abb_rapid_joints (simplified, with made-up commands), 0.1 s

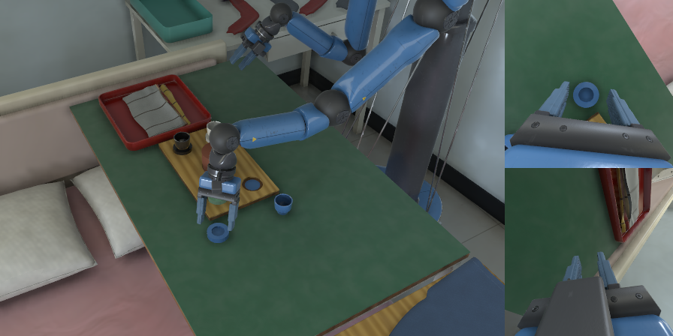R joints 4 -6 134 3 -86 -93, 502 -235 87, 67 0 -75, 75 0 67, 33. L joints 15 50 50 -15 -85 -136, 721 451 61, 19 32 -93, 87 -50 0, 71. Torso joints 547. Base. Camera 884 1376 1097, -20 -71 -67, -97 25 2
T_ROB_R: MoveAbsJ [4.3,-5.6,133.7,3.1,-86.4,-93.5], v10, fine, tool0;
T_ROB_R: g_MoveTo 32.6;
T_ROB_L: MoveAbsJ [15.2,50.2,50.1,-15.4,-84.6,-135.9], v10, fine, tool0;
T_ROB_L: g_MoveTo 70.5;
Set_torso [546.9];
Set_base [0.0,0.0,0.0];

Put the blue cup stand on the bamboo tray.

T_ROB_L: MoveAbsJ [15.3,50.0,48.9,-15.4,-83.2,-135.5], v60, fine, tool0;
Set_base [0.1,-0.1,0.0];
